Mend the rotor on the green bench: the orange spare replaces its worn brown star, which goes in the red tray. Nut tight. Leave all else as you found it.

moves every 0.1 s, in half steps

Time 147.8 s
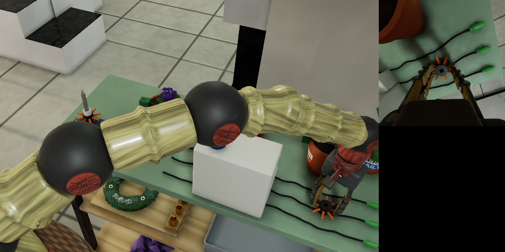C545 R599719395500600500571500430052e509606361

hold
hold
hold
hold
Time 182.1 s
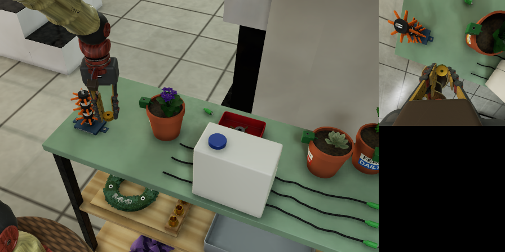C545 R442684450500600501600500505028e423549370

R479452525500464500500
R471466536500464500500
R463478545500464500500
R456488550500464500500
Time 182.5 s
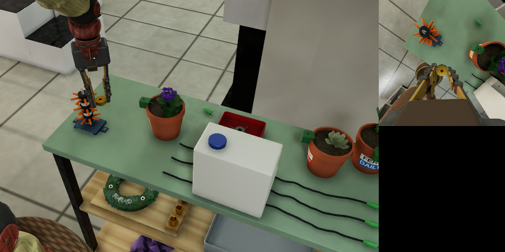C545 R436676458500600500595500532028e421549373

R454492555501464502500
R450496556501464502500
R450496556503464501500
R452498556503464501500
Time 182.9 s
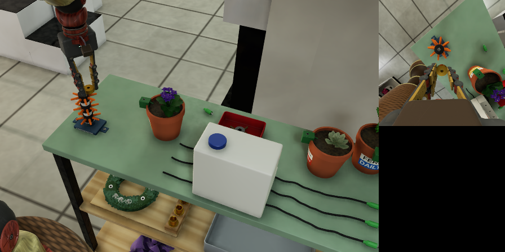C545 R424676471500600499582500557028e417552381

R457502552503466501500
R469510537501470502500
R483518519501476502500
R493518505503484501500
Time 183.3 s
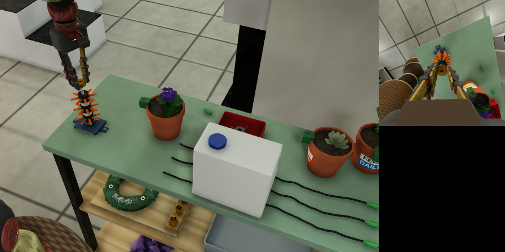C545 R417679479500600499567501574028e414557389

R499508498
hold
hold
hold
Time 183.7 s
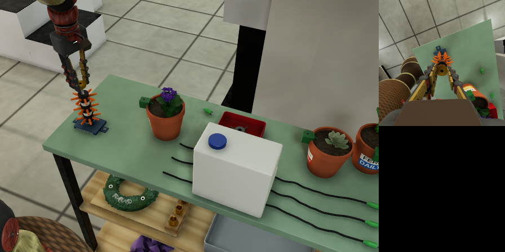C545 R417680479500600500565500576028e414557389

hold
R501498497
R501502496
R501504496
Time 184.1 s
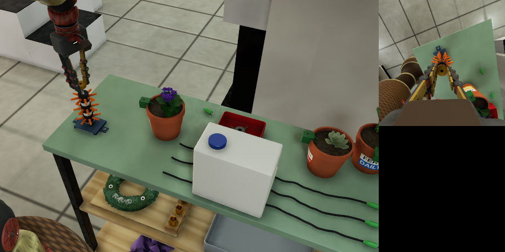C545 R417681480500600500565500576028e414558389

R501504497
R501502497
R501502497
R501502496
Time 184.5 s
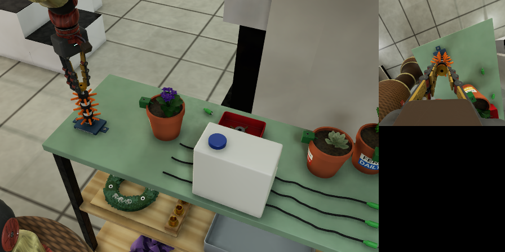C545 R417682480500600500565500576028e414558390

R501506496
R501510496
R501496497
hold
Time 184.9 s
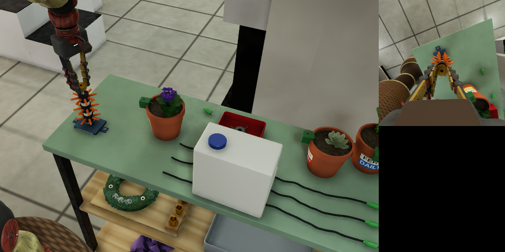C545 R417682480500600500565500576028e414558390

hold
hold
hold
hold
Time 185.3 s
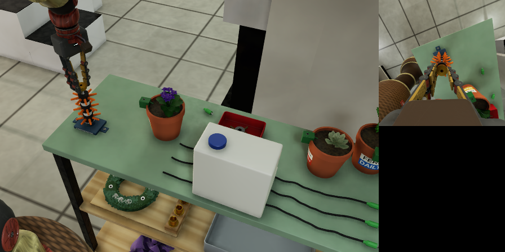C545 R417682480500600500565500576028e414558390

hold
R501496496
R500496494
hold
R501498496
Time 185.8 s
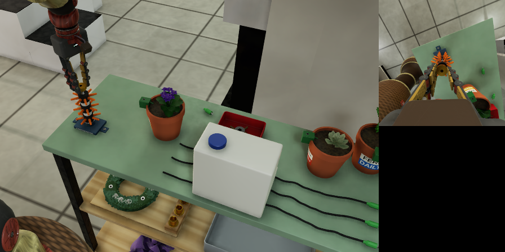C545 R417682479500600500565500576028e414558390

R501502497
R501506497
R501506497
R501506496
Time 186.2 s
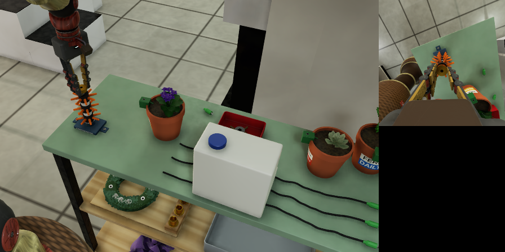C545 R417684479500600500565500576029e414559391

R499504496
hold
hold
R501496497
hold
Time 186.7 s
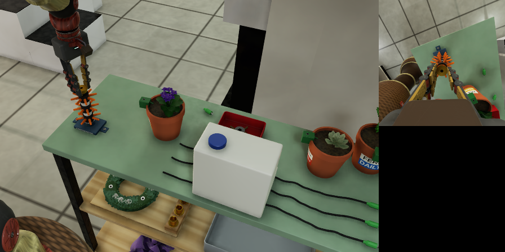C545 R417685479500600500565500576028e414559391

hold
hold
R499498498500522500506
R499500498500548500500
R499500498500574500500
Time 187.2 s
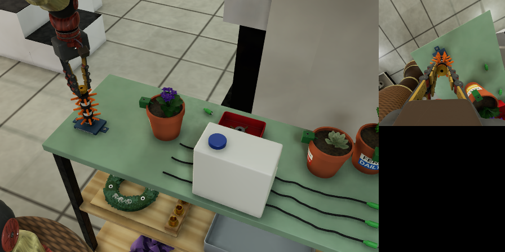C545 R417685479500600500577500564029e414559391

R499500498499596498500
R499500498499606498500
R500500500500606500500
R501500497500606500500
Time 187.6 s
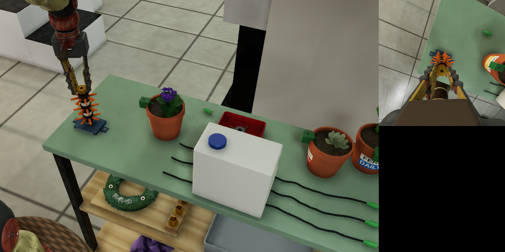C545 R417685479500600500600500494029e414559391

R501500497502608499500
R501500497502608499500
R501498497500608500500
R501498497500608500500
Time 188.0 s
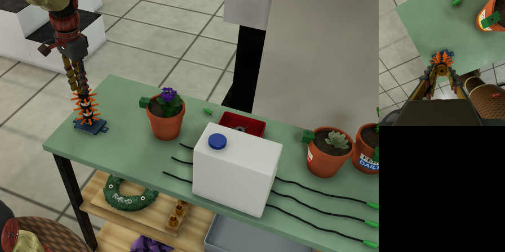C545 R417685479500600500565500424029e414559391

R501498497499608498500
R501498497499606498500
R501498496499606498500
R501498496499606498500
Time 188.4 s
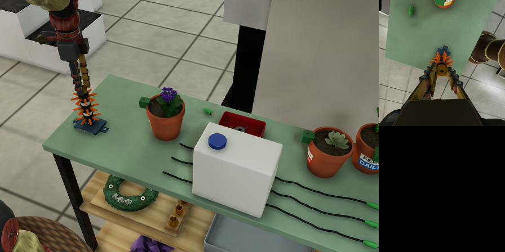C545 R417685479500600500489500401029e414559391

R501498496499606498500
R501498496499606498500
R501498496499606498500
R499498496499606498500
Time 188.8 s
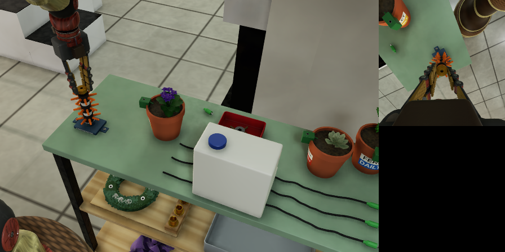C545 R417685479500600500421500439029e414559391

R499498496500600500500
R499498496500562500500
hold
R499498496500502500500
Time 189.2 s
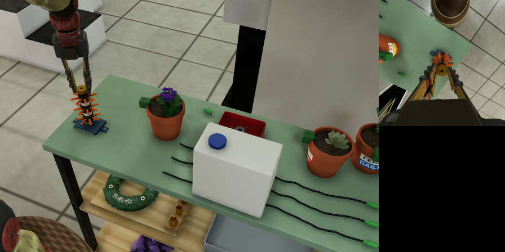C545 R417685480500600500402500482029e414559391

hold
R501496497500500500500
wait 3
R499498496500498500510
hold
